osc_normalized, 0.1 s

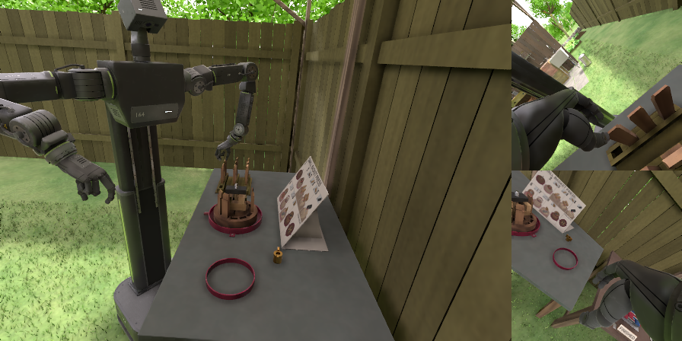R 433 -329 370, 0 0 -100, 76 65 1, 50, tips 13 8 105, 20 70 105, 5 71 105, -8 33 55, -17 32 50. L 33 418 181, 0 0 -100, 74 67 0, 21, tips 13 -23 104, 20 -56 105, 5 -56 105, -8 -33 55, -18 -33 50. Base. Camera 1120 -489 715, -62 68 -39, 72 69 5

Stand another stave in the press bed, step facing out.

[0.000, 0.000, 0.000, 0.000, 0.000, 0.000, -0.23, 0.000, 0.000, 0.000, 0.000, 0.000, 0.000, 0.000, 0.000, 0.000, 0.000, 0.000, 0.000, 0.000, 0.000, 0.000, -0.008, 0.000, -0.045, 0.000, 0.000, 0.000, 0.55, 0.000, -0.014, 0.000, 0.000, 0.014, 0.000, 0.000, 0.014, 0.000, 0.000, 0.000, 0.000, 0.000, 0.000, 0.000, 0.000, 0.000, 0.000]
